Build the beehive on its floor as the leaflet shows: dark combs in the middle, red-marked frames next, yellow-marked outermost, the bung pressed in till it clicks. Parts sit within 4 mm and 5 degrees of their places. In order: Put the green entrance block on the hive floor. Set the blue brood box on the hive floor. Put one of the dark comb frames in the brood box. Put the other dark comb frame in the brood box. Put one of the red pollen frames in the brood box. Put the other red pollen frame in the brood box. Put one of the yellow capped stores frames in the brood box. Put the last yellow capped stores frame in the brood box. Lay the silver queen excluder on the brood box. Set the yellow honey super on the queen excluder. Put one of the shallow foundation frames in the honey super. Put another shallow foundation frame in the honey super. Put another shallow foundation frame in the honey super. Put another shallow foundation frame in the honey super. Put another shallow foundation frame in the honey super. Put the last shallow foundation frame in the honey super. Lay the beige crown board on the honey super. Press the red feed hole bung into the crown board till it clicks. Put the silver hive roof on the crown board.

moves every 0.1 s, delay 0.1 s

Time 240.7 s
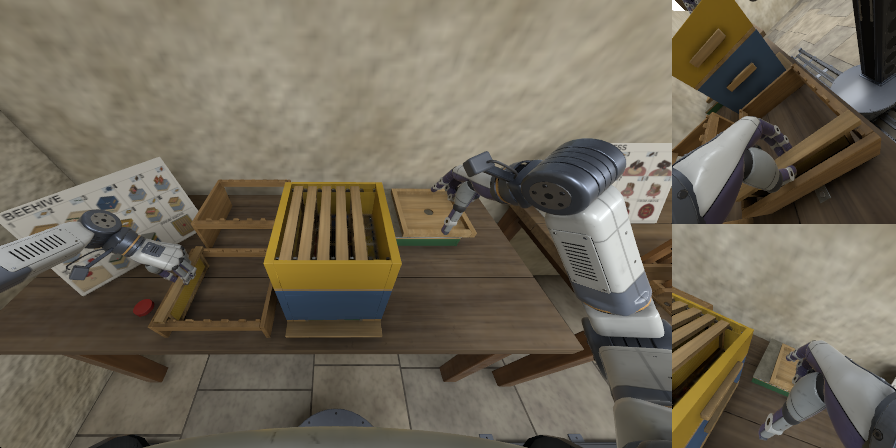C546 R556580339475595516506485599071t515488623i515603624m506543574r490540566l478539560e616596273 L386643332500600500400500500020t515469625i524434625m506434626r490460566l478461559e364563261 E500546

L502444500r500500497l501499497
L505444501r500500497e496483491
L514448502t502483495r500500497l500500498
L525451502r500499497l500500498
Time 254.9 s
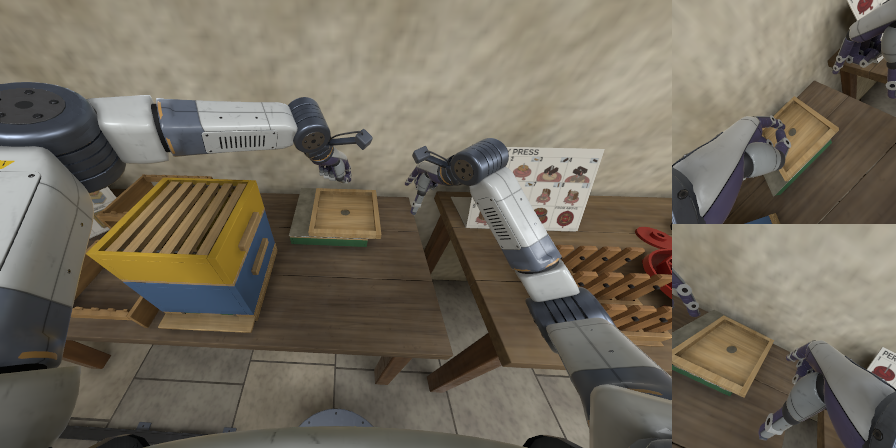C546 R552599373475596509506492600071t515488623i515603624m506543574r490540566l478539560e601599287 L501591369506599490470492405000t533422595i529390621m505460564r490462559l478463554e418530311 E500546

R497514526499501500500 L483516521498481500500
R497514527499501500500 L483517522498481500500
R497515527499500499500 L482517523497481500500
R497515527499500500500 L481517523497481500500
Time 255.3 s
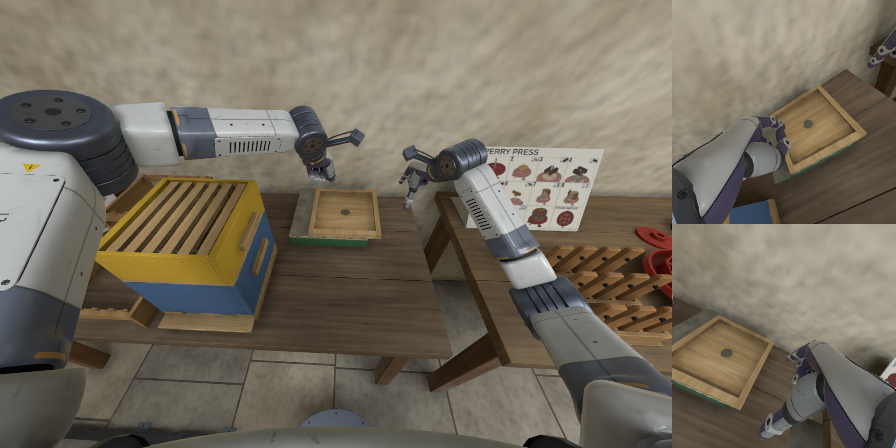C546 R551605384475597507507494600071t515488623i515603624m506543574r490540566l478539560e595599292 L494598378510599488497488401000t533422595i529390621m505460564r490462559l478463554e421532312 E500546

R497517528498500500500 L481519522498481500500
R497521528 L481523523498482500500
R496529528499501499500 L482533523498483500500e516518506
R497538528 L482543523498484500500
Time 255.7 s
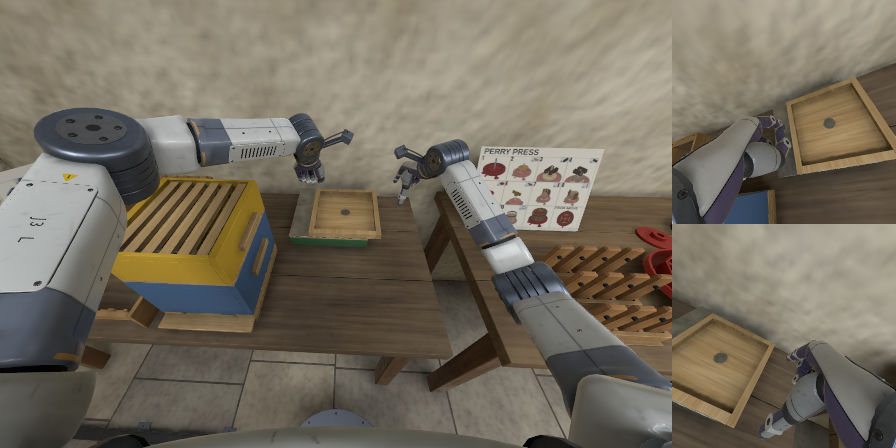C546 R550613396476597504506497600071t515488623i515603624m506543574r490540566l478539560e588596298 L485607388514598487526484405000t533422595i529390621m505460564r490462559l478463554e425538315 E500546

R498544525499500500500 L484549520499487500500
R498547520 L486551516499490500500
R498546517 L489550514499492500500
R498543515 L491547512499493500500
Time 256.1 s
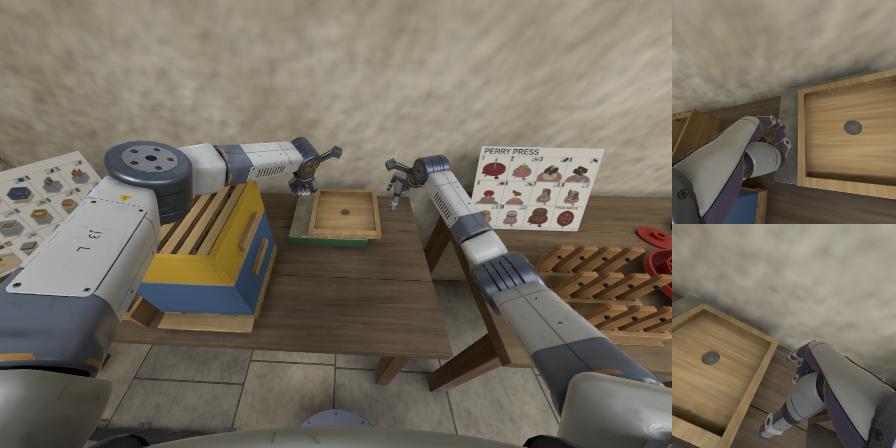C546 R549630406476597502506500600071t515488623i515603624m506543574r490540566l478539560e579595302 L478626397517598487544481412000t533422595i529390621m505460564r490462559l478463554e432551317 E500546

R499534511500501500500 L493537509500495501500
R499523507 L495525506501497501500
R500511504 L497512503
hold
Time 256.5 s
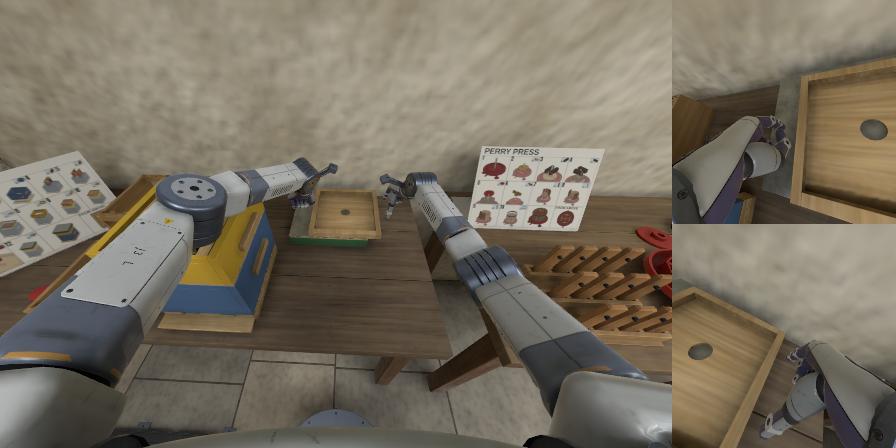C546 R548644411476597501506500600071t515488623i515603624m506543574r490540566l478539560e571594305 L475641400517598487550480416000t533422595i529390621m505460564r490462559l478463554e440563317 E500546

L500500500500500500500
L500500500
hold
hold
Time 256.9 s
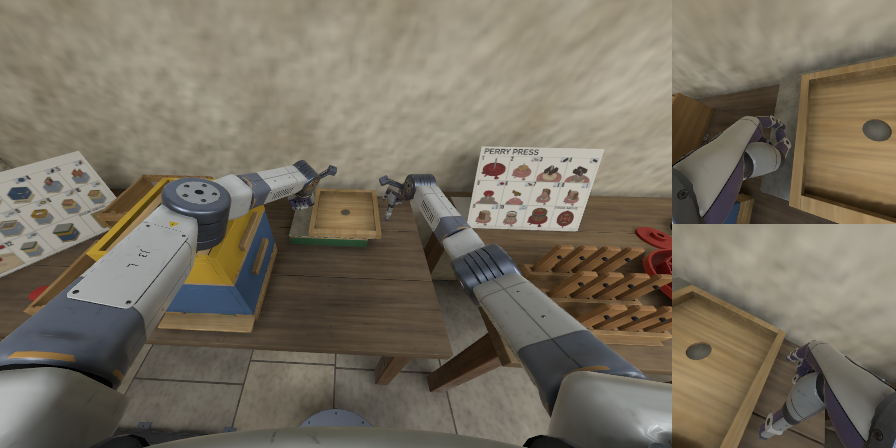C546 R548645412476597502507500600071t515488623i515603624m506543574r490540566l478539560e571594305 L475643401517598488551480416000t533422595i529390621m505460564r490462559l478463554e440564317 E500546

R499506500 L501505500e505500500
R498512501 L502512500
R497517501 L504517500
R496518501 L505518500
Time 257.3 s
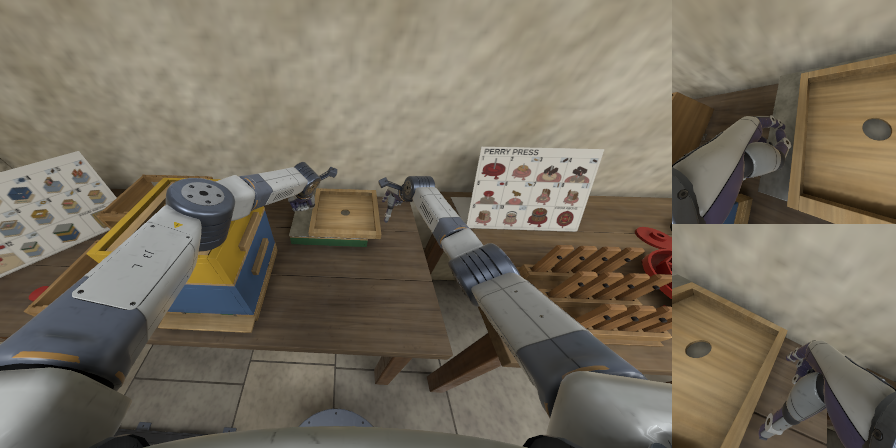C546 R548647412476597502507500600071t515488623i515603624m506543574r490540566l478539560e570594306 L475644401517598487551480416000t533422595i529390621m505460564r490462559l478463554e442565317 E500546

R492514501 L507512500
R490506501 L510505500
R489500501 L514501499
R490498500501500500500 L517501496500501499500
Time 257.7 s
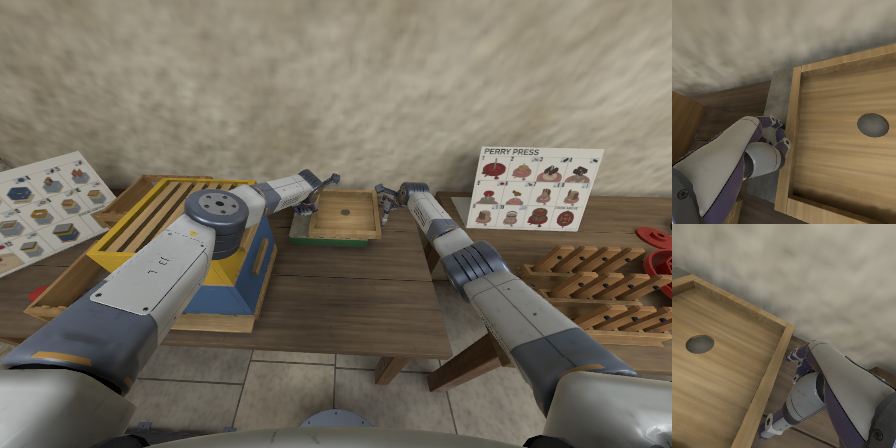C546 R545653412476597502507500600071t515488623i515603624m506543574r490540566l478539560e566593306 L478650401517598487551480416000t533422595i529390621m505460564r490462559l478463554e447570315 E500546

R490498501501500501500 L518500496
R489498501i501503499 L520500495500503498500
R488497501t506500500 L520500495i506505502e504504499
R487497501501499502500t509500501i505504499 L518500496500504498500i509507503e503505499
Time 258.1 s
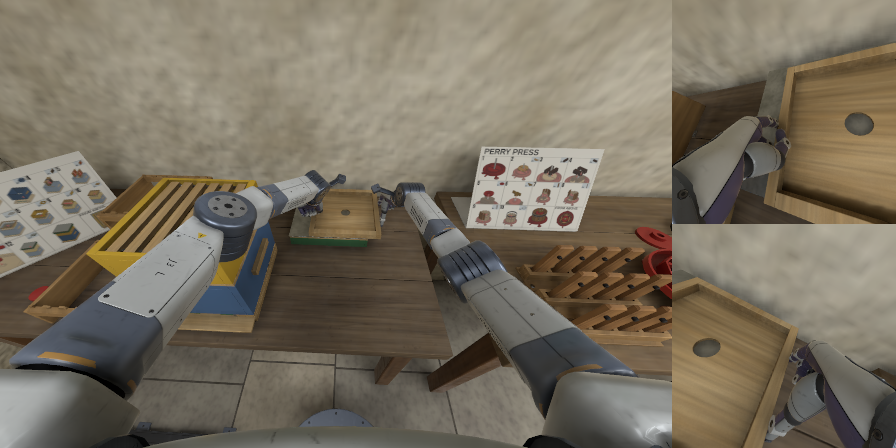C546 R543653412476597502507499600071t509487622i512603624m506543574r490540566l478539560e564593307 L482651400518598488552480417000t533422595i523383618m505460564r490462559l478463554e450570315 E500546

Rt512500501 Li511509504e503504499
Rt514500501i507503500 L512499498i512516507
R489496500t516500501i509504500 L511498499i513519509
R489494501t517499501 L510497499i513521509
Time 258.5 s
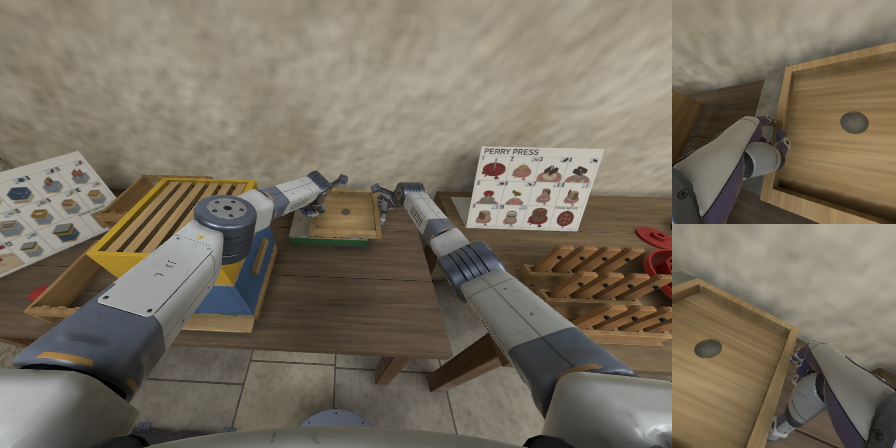C546 R542653412475597502507499600071t507488622i510604623m506543574r490540566l478539560e564593306 L484651400518598488552480417000t533422595i520378615m505460564r490462559l478463554e450572315 E500546

R489492501t518499501i510503500 L511495498i515516507
R489489501t519498500i510502500 L511492498i514517507
R489483500t520498500i510502500 L512485498i514519507
R488476498t520498500i510502500 L512478496i514520507
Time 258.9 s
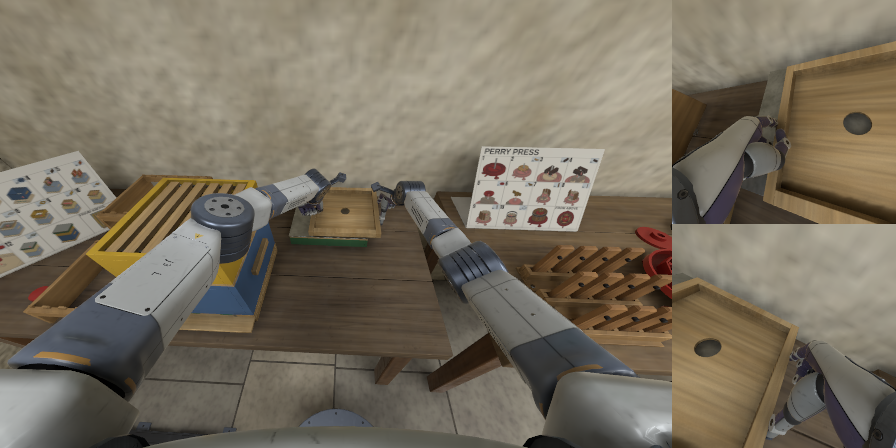C546 R542651413475597503507499600070t510489623i513606623m506543574r490540566l478539560e565593306 L482649400518598488553480418000t533422595i523380617m505460564r490462559l478463554e449571315 E500546

R487466492t519499500 L511468490i513524507
R487459484t519499499 L511460481i513524507
R487456473501498502500t520499500i509504499e528514485 L511456470i513524507
R486459463 L510458460500506498500i513524506
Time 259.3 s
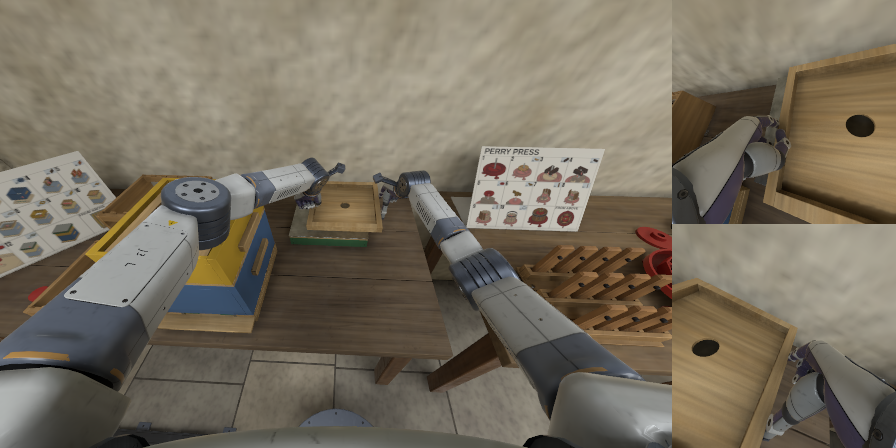C546 R542640409476597503507499600071t513487623i515604624m506543574r490540566l478539560e572596303 L481638397518598488553480418000t533422595i525384619m505460564r490462559l478463554e439562316 E500546

R486462458500498502500i508505499 L510461454i511525507
R486462457500497502500t519500500 L509461453500506498500i511526506e464469492
R486463458i508506498 L509462454i511526506e471469491
R486463457499498502500t520500499 L508463454499506498500i511527506
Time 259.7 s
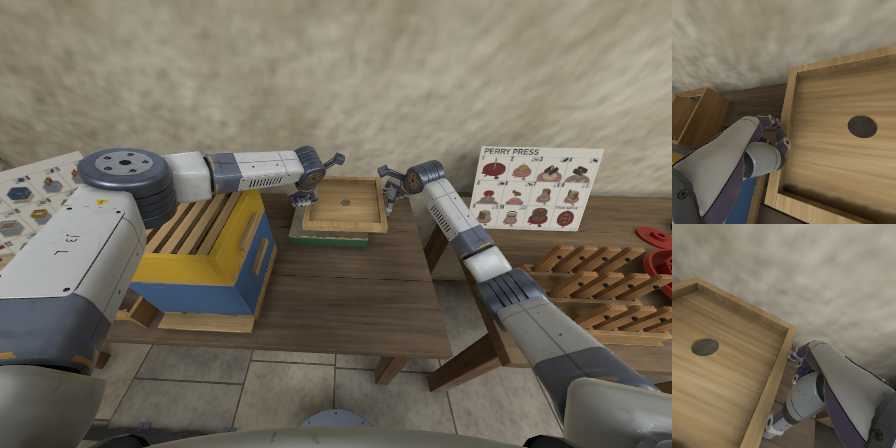C546 R542624394476597503506498600071t514488623i516605624m506543574r490540566l478539560e584602295 L480622382518598489554481418000t533422595i526387620m505460564r490462559l478463554e422549315 E500546

R487463457499498502500i507504499 L508463454499505498500i511527506
R488463457t521499499 L508462454i511527505
R487464457i507505498 L508462454i510526505e482475488
R488463457499498501500t522499499 L507462453499506498500e483475487
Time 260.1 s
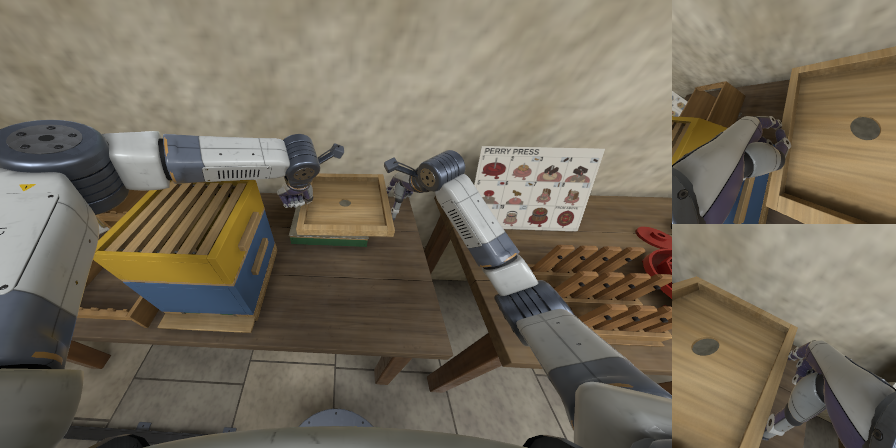C546 R541610377476597503504498600071t514488623i516605624m506543574r490540566l478539560e592603290 L478607365518598490556481419000t533422595i528390621m505460564r490462559l478463554e411538310 E500546

R488464457t522499499 L507463454i510526504e485477487
R489464457500498501500 L507464454500506498500e487479487
R489464457i506506498 L506463455500506498500e487479486
R489465458t520500500i506507498e509485506 L506464455i510524504e489478485
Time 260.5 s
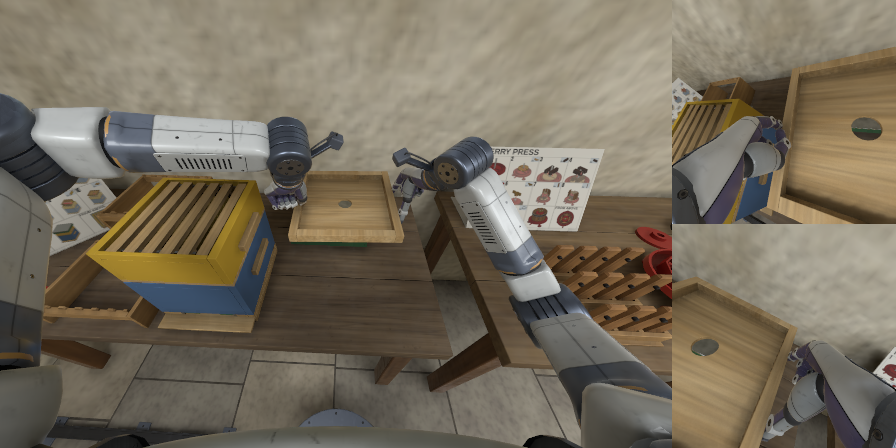C546 R540597363476597502503499600072t514487623i516604624m506543574r490540566l478539560e597601288 L477594349518598489557481420000t533422595i529391622m505460564r490462559l478463554e405529305 E500546

R490467461499498501500t520501500e516475507 L506466458499505498500e492475485
R491471465e520470506 L506470463e494477486
R491477473i506505498e517472505 L506476472i509523504
R492485481e512478504 L507484480i508522503
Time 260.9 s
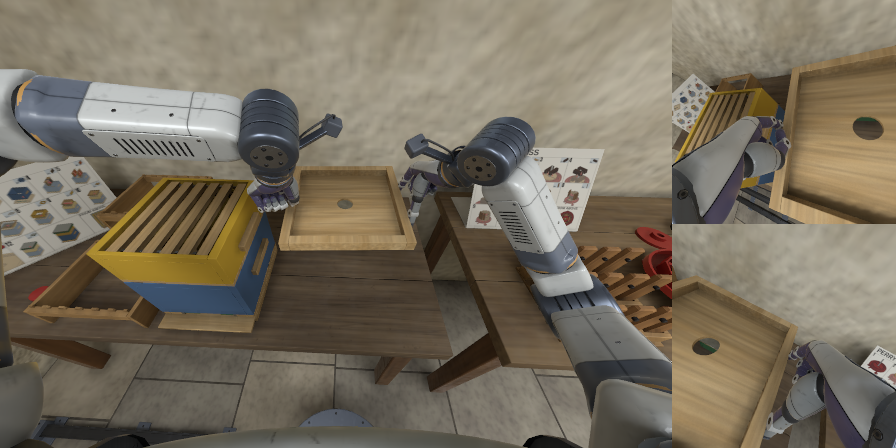C546 R539582345476597502501498600071t513489623i516607623m506543574r490540566l478539560e604592290 L476580331518598490558481421000t533422595i530392622m505460564r490462559l478463554e401519299 E500546

R492492490t521498499e504488504 L507492489
Rt522498499e500496503 Li508521503
Rt523499499 L507498499
hold
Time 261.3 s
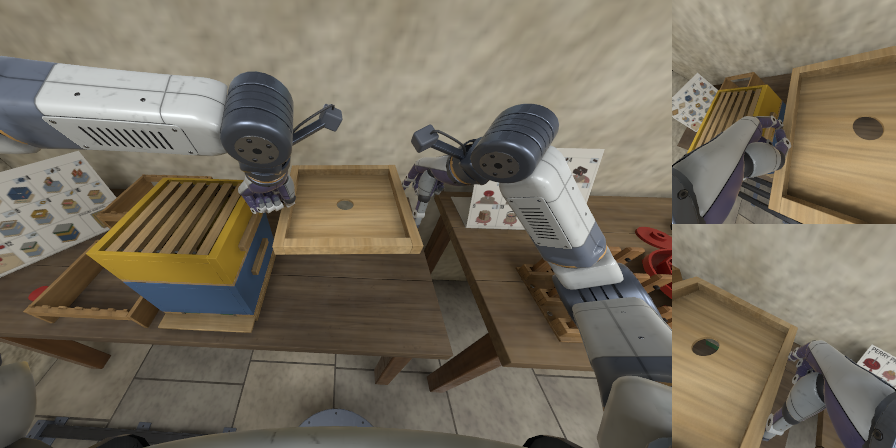C546 R539578340476597501501499600072t513488623i515605624m506543574r490540566l478539560e608586290 L476576326518598489558481421000t533422595i530392622m505460564r490462559l478463554e400516297 E500546

Li508520504
Rt522500499
L508499498 B501503500
Rt521501499i506507497 Li507521504 B501510499
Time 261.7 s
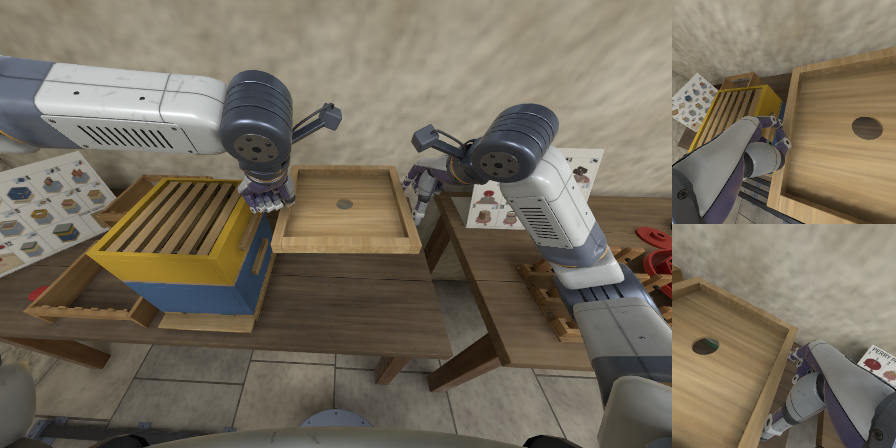C546 R539578340476597501501499600072t516487623i516604624m506543574r490540566l478539560e608586290 L476575326518598489558480421000t533422595i530390621m505460564r490462559l478463554e400516296 E500546

B500520499
Li507522504 B501530498
Ri506508496 B502539498
Li507522504 B502547497
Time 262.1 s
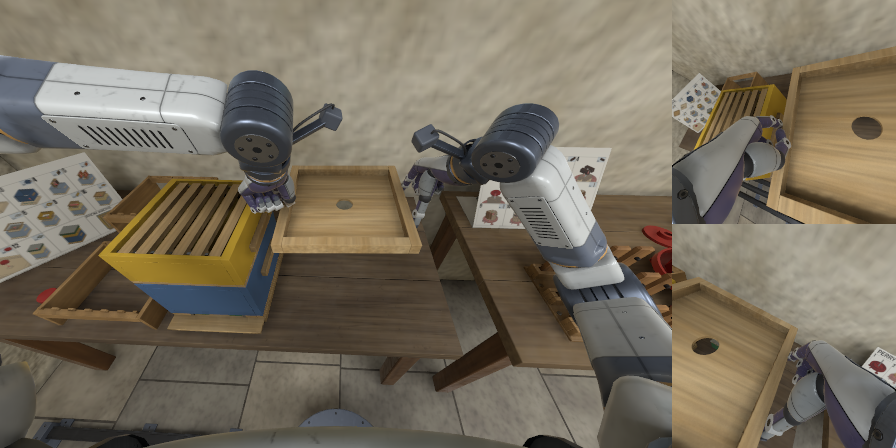C546 R539578340476597501500499600072t515487623i515604624m506543574r490540566l478539560e609586290 L475575326518598489558481421000t533422595i530390621m505460564r490462559l478463554e401516297 E500546

Rt521502499i506509496 B502554496
Ri506509496 B502560496
Ri506509496 B502564496
Rt522501499 Li506521504 B503567496
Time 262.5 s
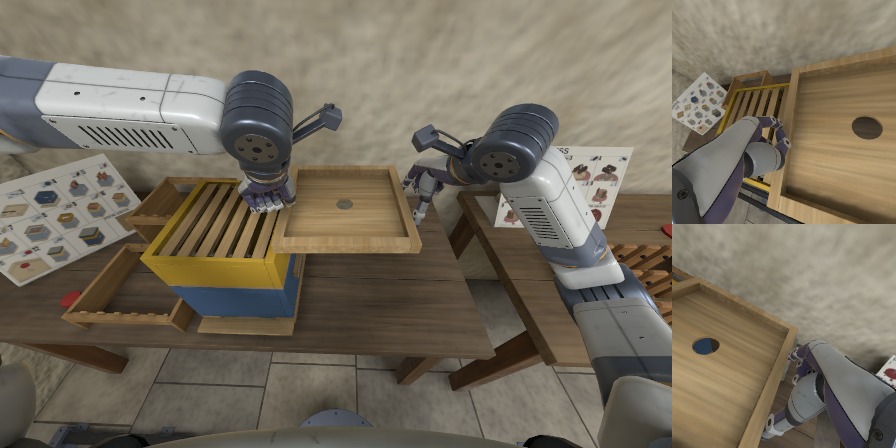C546 R539578340476597501500499600072t515488623i515606624m506543574r490540566l478539560e611586290 L476575326518598489558480421000t533422595i530390621m505460564r490462559l478463554e403516296 E500546

Rt521501499 B502569496
Rt520502500i505508496 B501568496
Rt519502500 B502567495
Rt519502500 B502564495
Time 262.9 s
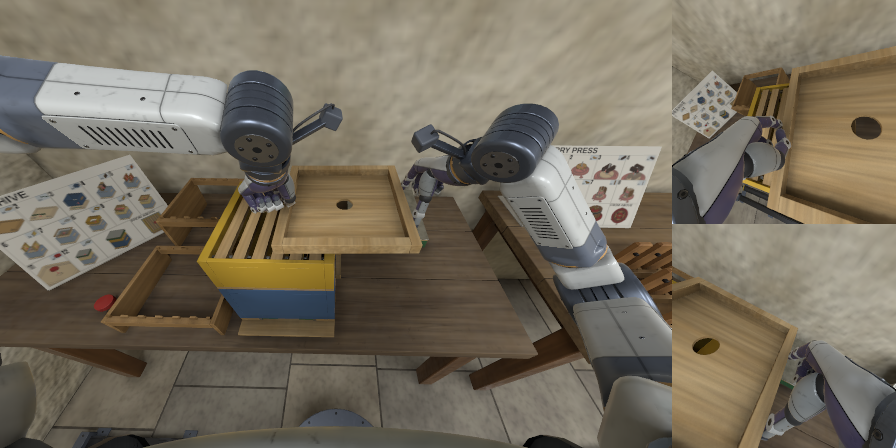C546 R539578340476597501500499600072t514488623i515607623m506543574r490540566l478539560e612586290 L476575326518598489557480420000t533422595i529391621m505460564r490462559l478463554e404516296 E500546

Rt517501500 B501560496
Rt516501500 B500555497
B500548497
Rt516500500 Li507520504 B500540497
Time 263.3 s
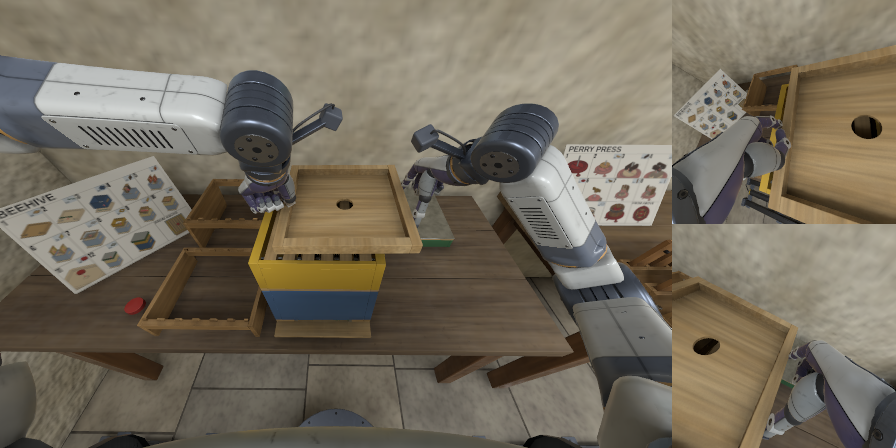C546 R539578340476597501500499600072t513489623i515608623m506543574r490540566l478539560e609586290 L476576326518598489557480420000t533422595i529391621m505460564r490462559l478463554e400516296 E500546

Rt516500500 B500530498
Rt516500500i506506497 B500520499
Rt516499500i506506498 B500511500
Rt515499500i506505498
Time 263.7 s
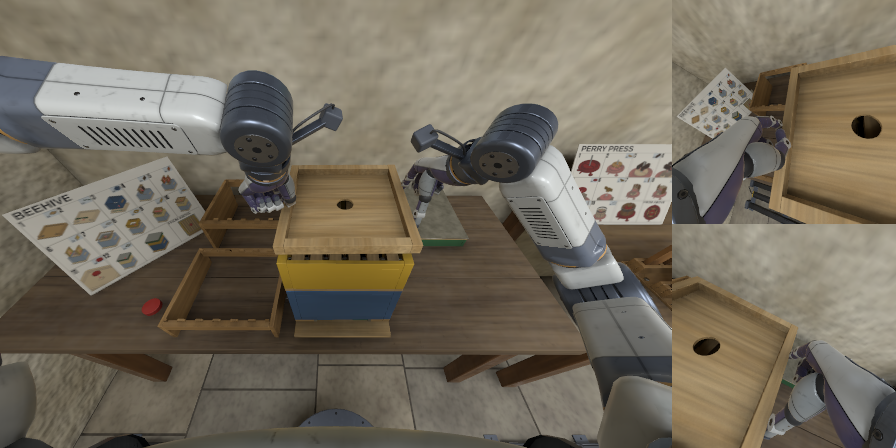C546 R539578340476597501501499600072t512489623i515608623m506543574r490540566l478539560e609586290 L476576326518598489557480420000t533422595i529391622m505460564r490462559l478463554e401516296 E500546

Li508519504
Ri506503499
Rt516498499i506502499 Li508518504
Rt516497499i506501500 Li508518504
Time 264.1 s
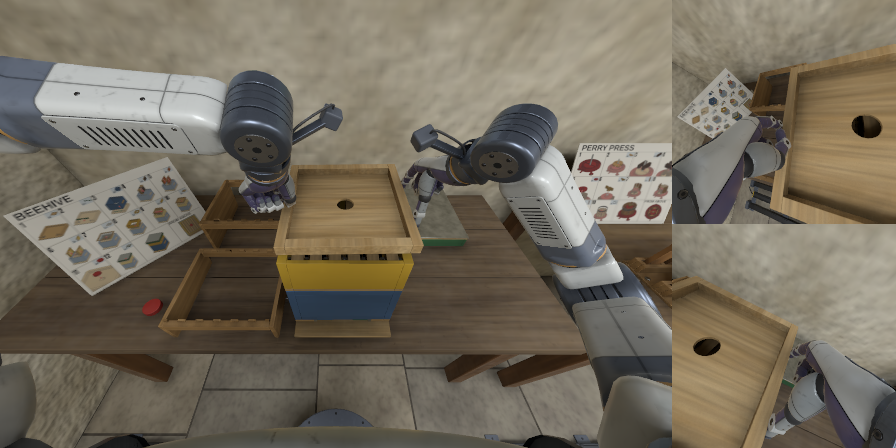C546 R538578340476597501501499600072t511490623i515610621m506543574r490540566l478539560e608586290 L476575326518598489557480420000t533422595i529391622m505460564r490462559l478463554e399516297 E500546

Ri506500501
Rt514498499i506500501 Li508517504
Rt512498500i506500501
Ri506499501
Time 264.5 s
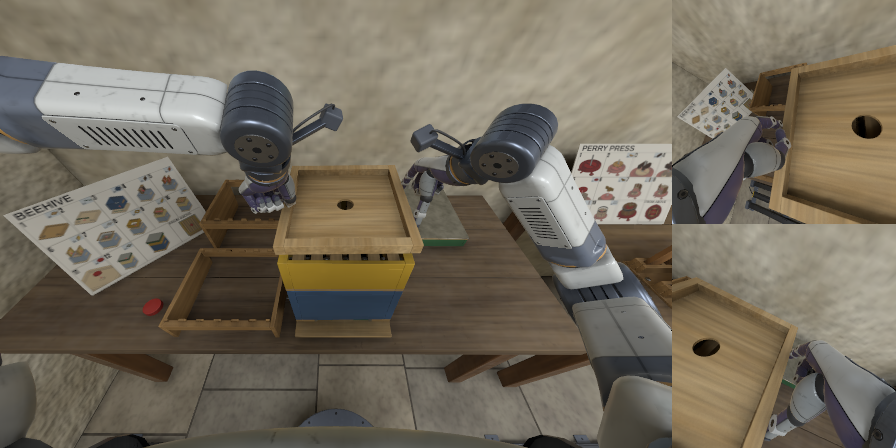C546 R539578340476597501501499600073t511488622i515608622m506543574r490540566l478539560e608586290 L476575326518598489557480420000t533422595i529391622m505460564r490462559l478463554e400516297 E500546

Rt510499500
Rt510499500i507499502 Li508516503
Rt510500500i507498502
Rt511499500
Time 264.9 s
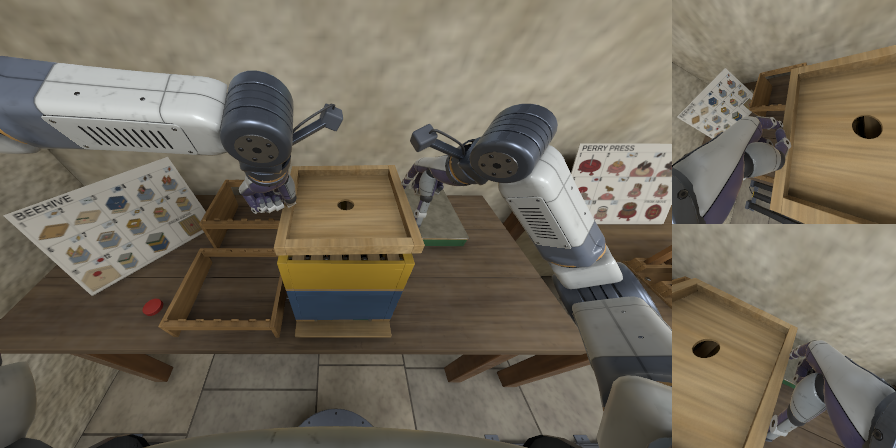C546 R539578340476597501502499600073t509488622i514608623m506543574r490540566l478539560e608586290 L476575326518598488557480420000t533422595i529392623m505460564r490462559l478463554e400516296 E500546

Rt509499500
R493500498t507500500i507497501
R492507497501499501500t509500501i507497502e503501497 L505505500
R492515496t510500501e509499492 L504513500501506498500i508514502
R493517496500499501500i508496502e509501491 L504517500
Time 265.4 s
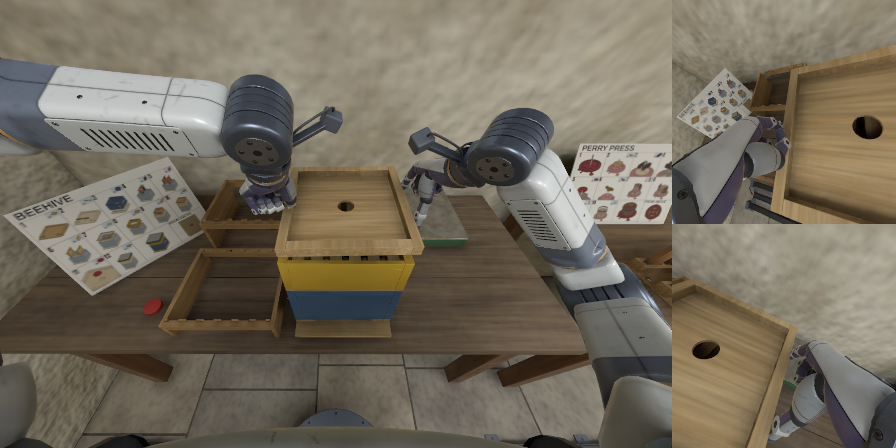C546 R538579340475597502503499600072t507489622i514608622m506543574r490540566l478539560e608586290 L476576326518598488557480420000t533422595i528393623m505460564r490462559l478463554e400517297 E500546

R493514496t509500500i508495502 L505514499i508513502
R493509497i509496502 L505508499i509511501
Rt510502501i509497502 Li509510501
hold
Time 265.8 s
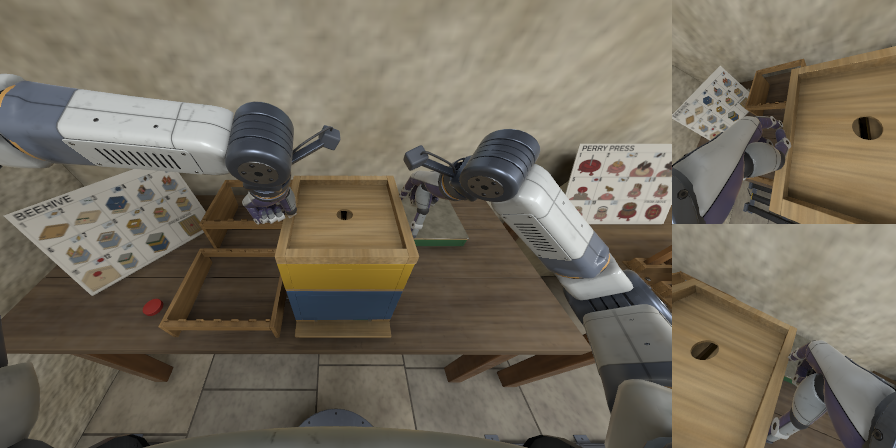C546 R538585340475597502504499600072t508487621i514605624m506543574r490540566l478539560e611587286 L475582326518598488556480419000t533422595i528393622m505460564r490462559l478463554e399520298 E500546

Li509511502
Rt509502501
R494500498t509502501i509497502 L506499500i509512503
R494502498 L506500500
R494503498t509503501i509496502 L505502500501504499500i509513503
R496503498500498501500 L502502500
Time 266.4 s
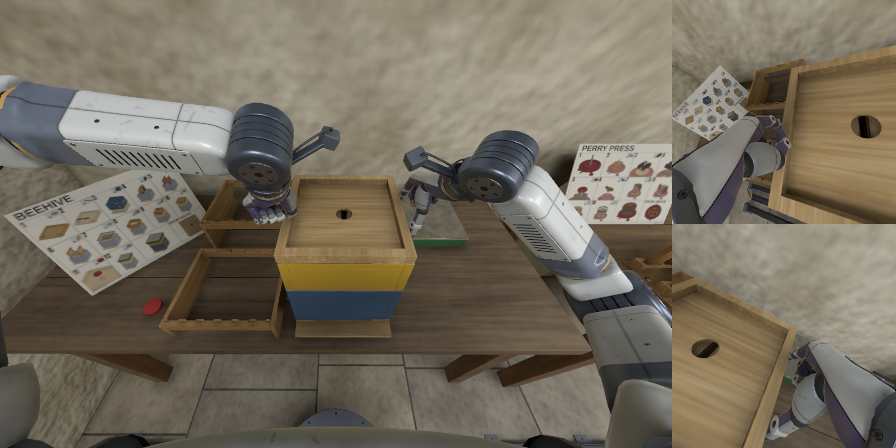C546 R538586340475597502504499600072t510488622i515606623m506543574r490540566l478539560e611587286 L475583326518598488555480419000t533422595i529390621m505460564r490462559l478463554e399520298 E500546

R497504499500499500500 L498503501500503499500
R498505500 L496504501500502499500
R498505500 L495504501
R499506500499499500500t504503501 L495505501499501500500i505510502
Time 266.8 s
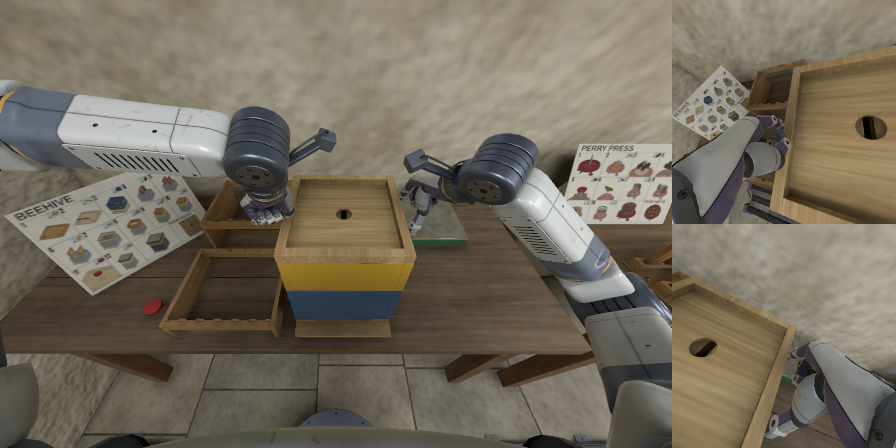C546 R539586340475597503505498600071t512488622i518606624m506543574r490540566l478539560e612587286 L474584327518598489556481420000t533422595i533394622m505460564r490462559l478463554e398521298 E500546

R503505500t505503501i505497501 L493503501i503507502
R510502500t503502501 L489499501i501505502
R519495500t503501500 L488490500i499502501
R529484499500500500500t499498500i496505498 L493477499i496493499
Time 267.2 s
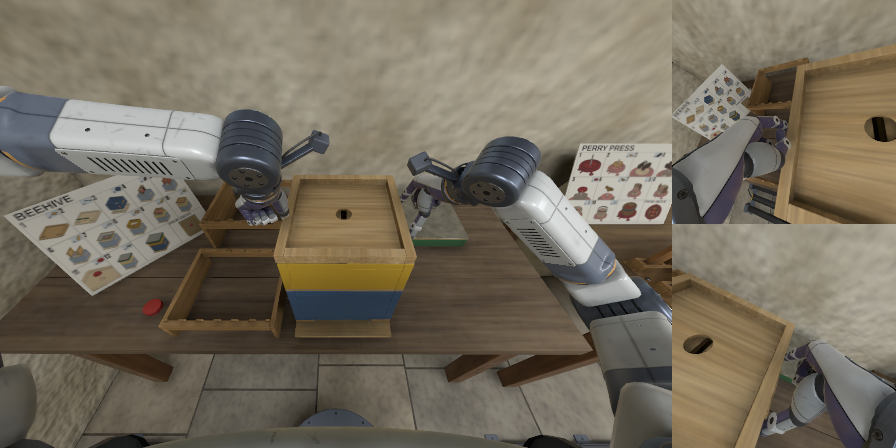C546 R540587340475597503505499600067t516490623i522601626m506543574r490540566l478539560e614587283 L471585327518598489556480420000t533422595i538401624m505460564r490462559l478463554e395522296 E500546

R537477499t500497500i494507497 L498470499i494490498
R539475499t500497500i494507497 L501472500i495491497
R534479500t501498500i496506498 L501481500i495495498
R525483500t498499500 L500491500
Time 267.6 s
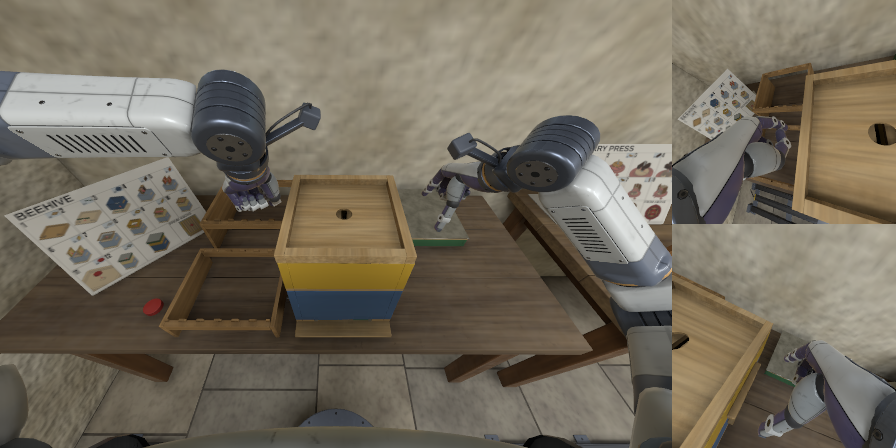C546 R554579340475597502505499600069t517488623i517600626m506543574r490540566l478539560e621582277 L469574327518598489556480419000t533422595i532393623m505460564r490462559l478463554e393519293 E500546

R515489500
hold
hold
hold
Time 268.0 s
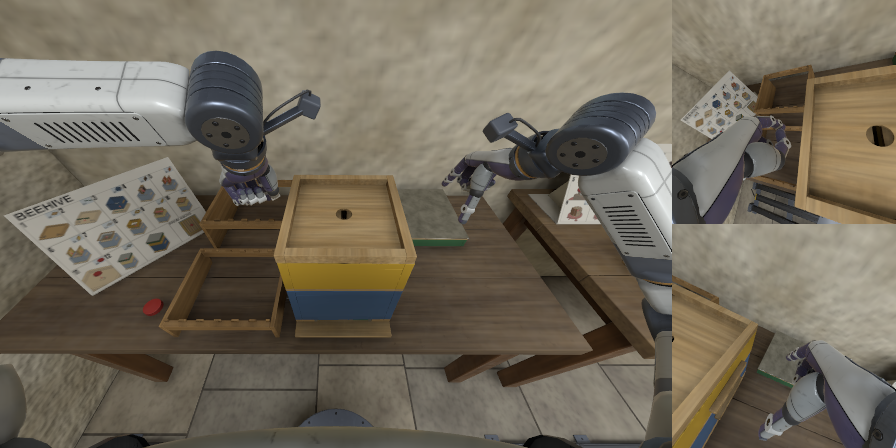C546 R562574340475597502505499600072t515487623i515604624m506543574r490540566l478539560e625579273 L469572327518598488556480419000t533422595i529391621m505460564r490462559l478463554e393518292 E500546

Lt500500501
R500500500 Lt499511512i499500501m500501508
Lt496536527i497502502m500495533r500500502l500500501
Lt490562529i496503502m500469554l500499503
Lt486575516i496504502m501435549r500499504l501500503
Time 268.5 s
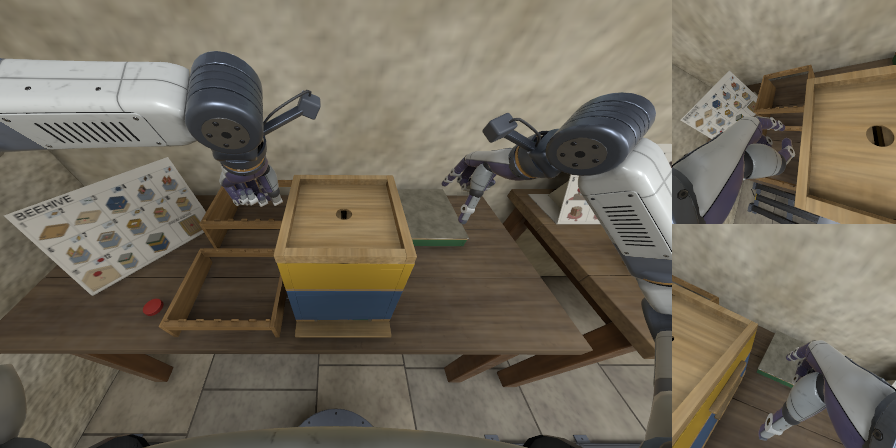C546 R562574340475597502505499600072t515487623i515604624m506543574r490540566l478539560e625579273 L469572327518598488556480419003t531444615i527391623m506460587r490462560l478463555e393518292 E500546

Lt487555502i498502501m501440526l501499504
Lt491531496r500499503
Lm500488499l500499502
hold
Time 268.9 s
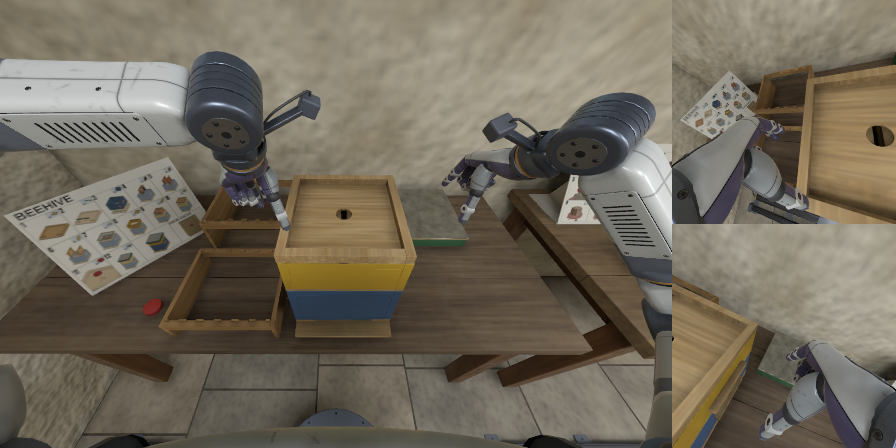C546 R562574340475597502505499600072t515487623i515604624m506543574r490540566l478539560e625579273 L469572327518598488556480419096t516510624i524394624m506396626r490461564l479462559e393518292 E500546

Lr500499501
L495500500500500501500t500489501i500514501m500511500r500499502
L486499500502499503500m500512500e493497492
R500500500 L473500500504499506500t500493501i500506501m500511500e485499486
L459502499505498508500t500495500i500502500e478503480
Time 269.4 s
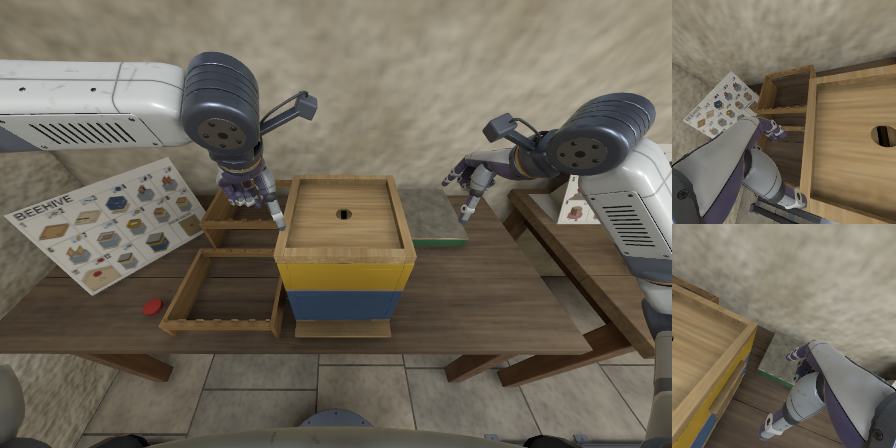C546 R562575340475597502505499600072t515487623i515604624m506543574r490540566l478539560e625579273 L466572327516598489556482419084t515503624i524406625m506403625r490460566l479461560e392517291 E500546

L450505498505498509500i500503500m500501500
L447510498505498509500t501484501i499510500m500505500r500499498l500499498
L447516498504499507500t500495500i500501500m500503500r500499500l500499500
L449521497503499505500t500502500i500498500m501500500l500500501
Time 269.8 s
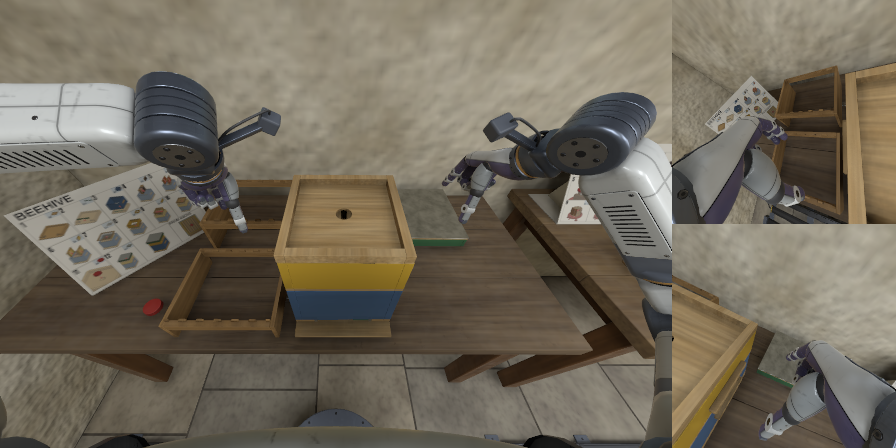C546 R562574340475597502505499600072t515487623i515604624m506543574r490540566l478539560e625579273 L447574327505600497560495420072t515496625i524411626m506408625r490460566l478461559e381521281 E500546

L450526497502499503500m500498500r500500501e468528463
L452529497
L453531497
L453532497
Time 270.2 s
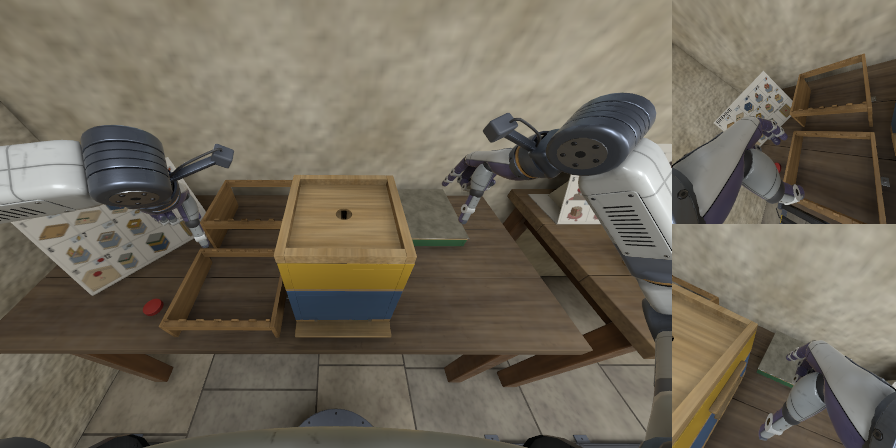C546 R562575340475597502505499600072t515487623i515604624m506543574r490540566l478539560e625579273 L428582326500600500561500420073t515497625i524409626m506408626r490459566l478461560e367533266 E500546

L454532497
L454531496
L454531496
L453531497
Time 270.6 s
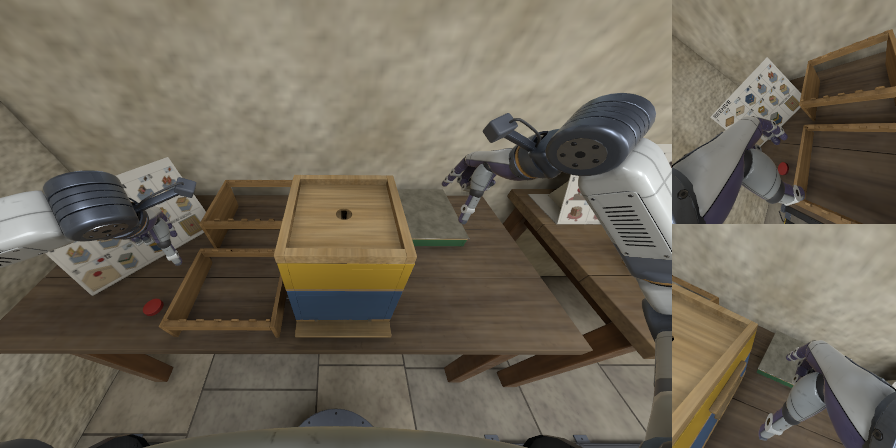C546 R562575340475597502505499600072t515487623i515604624m506543574r490540566l478539560e625579273 L407597324500600500560499420074t515498625i524409626m506408625r490459566l478461560e359547248 E500546

L453532497
L453532497
L453532497e502517469
L453532497e502515475
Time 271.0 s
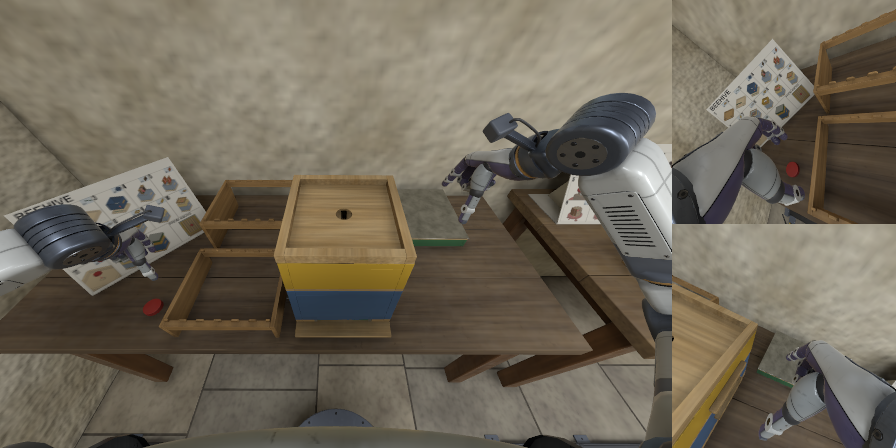C546 R562575340475597502505499600072t515487623i515604624m506543574r490540566l478539560e625579273 L387610323500600500560499420074t515498625i524409626m506408625r490459566l478461560e358555232 E500546

L456534497e502508482
L460539497e501500491
L465544498e499494498
L472547498e498491509
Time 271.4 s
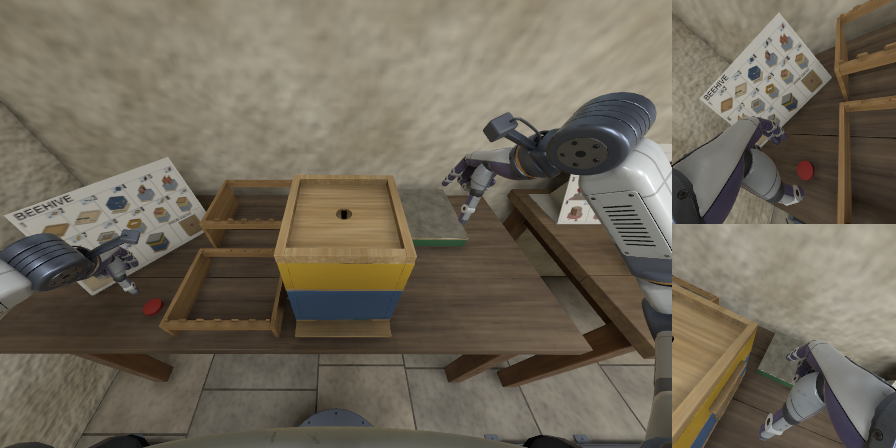C546 R562574340475597502505499600072t515487623i515604624m506543574r490540566l478539560e625579274 L369625322500600499561499420074t515498625i524409626m506408625r490459566l478461560e358558224 E500546

L480550499e498492519
L488551500e499495527
L494545500
L498535499
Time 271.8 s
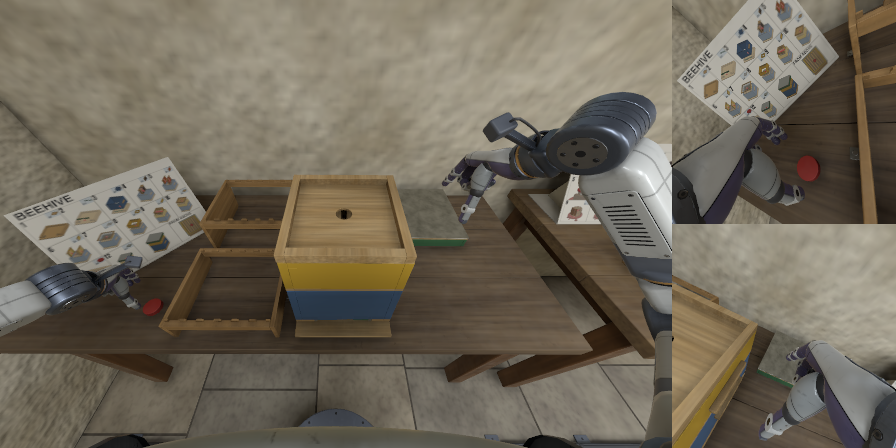C546 R562574340475597502505499600072t515487623i515604624m506543574r490540566l478539560e625579274 L360645321500600500561499420074t515498625i524409626m506408625r490459566l478461560e358555231 E500546

L500521500
L501509500
hold
hold
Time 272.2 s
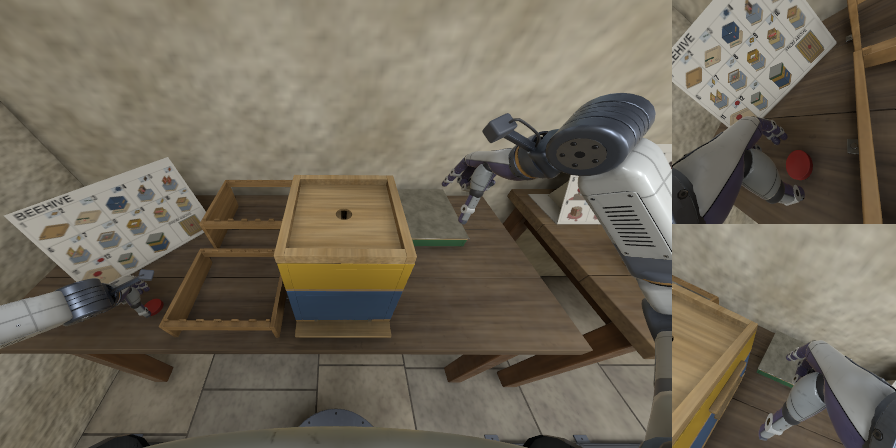C546 R562575340475597502505499600072t515487623i515604624m506543574r490540566l478539560e625579273 L359656321500600500561500420074t515498625i524409626m506408625r490459566l478461560e358556238 E500546

L500500500
Lt500498500i500504500m500505500
L499505500t500497500
L499510500i500504500m500505500
L499514500t500497500i500504500m500505500
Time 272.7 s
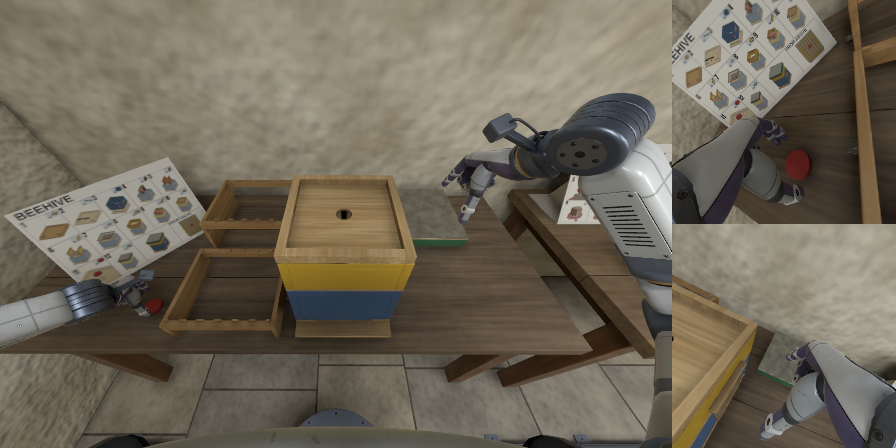C546 R562575340475597502505499600072t515487623i515604624m506543574r490540566l478539560e625579273 L359656321500600500561500421071t515497625i524411626m506411626r490459566l478461560e358556239 E500546

L500515501i500504500m500505500e502505508
L500515500t500497500i500504500m500505500e502506507
L500512500i500504500m500505500
L500508500t500497500i500505500m500505500
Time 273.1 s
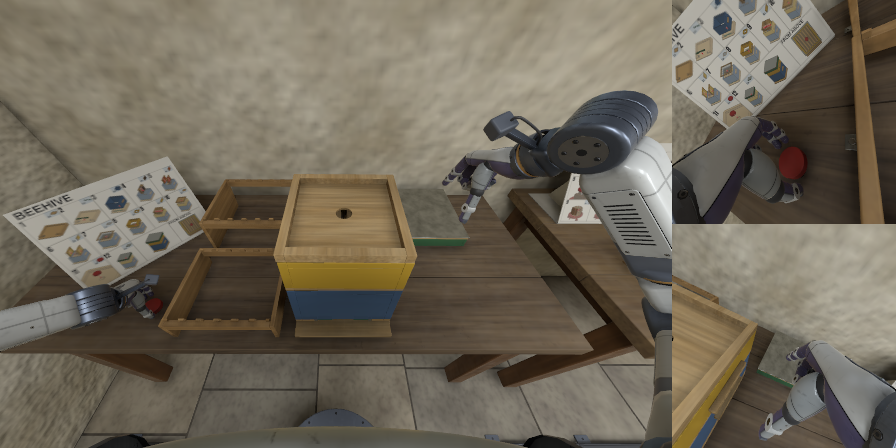C546 R562574340475597502505499600072t515487623i515604624m506543574r490540566l478539560e625579274 L359662321500600500561500420061t515493625i524416626m506418626r490459566l478461560e358557242 E500546

L500505500t500497500i500505500m500505500
Lt500497500i500505500m500505500
Lt500497500i500505500m500505500
L500500500t500496500i500505500m500505500
